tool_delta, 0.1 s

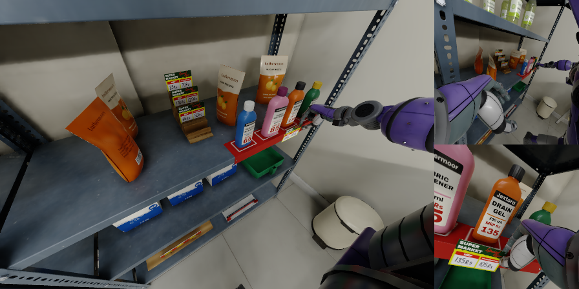R 373 376 514, -21 93 31, -18 -35 92, 3, tips 15 32 125, 17 55 126, 6 44 67, -10 42 59. L -319 175 -97, 70 71 -5, -7 0 -100, 46, tips 15 -16 124, 23 -78 126, 6 -77 125, -10 -40 66. Base. Head -31 44. Camera 389, 0 70 72, 100 0 0

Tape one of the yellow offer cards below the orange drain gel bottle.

R499501499500500500506t500500499i497512499m500500505r500499505 L500500500t500500500i500499500m500500500r500500500 B500500500 E500500
